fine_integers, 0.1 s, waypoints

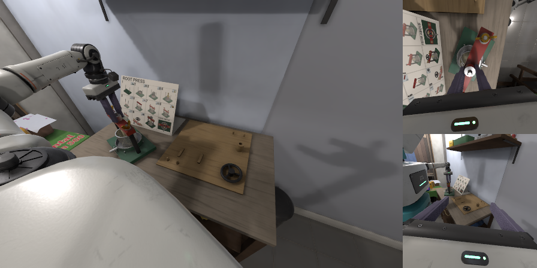R 376 -294 410, 22 96 -19, 97 -23 -7, 128. L 247 701 195, 0 0 -100, -85 -53 0, 31. Base. Head 43 41. Camera 132 57 551, 55 51 -66, 68 -73 0
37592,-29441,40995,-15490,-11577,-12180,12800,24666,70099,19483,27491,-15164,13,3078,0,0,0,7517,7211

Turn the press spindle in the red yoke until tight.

37523,-29509,40992,-15489,-11580,-12183,12800,24539,70211,19553,25239,-18731,-116,27,-3,2,-2,7503,7207
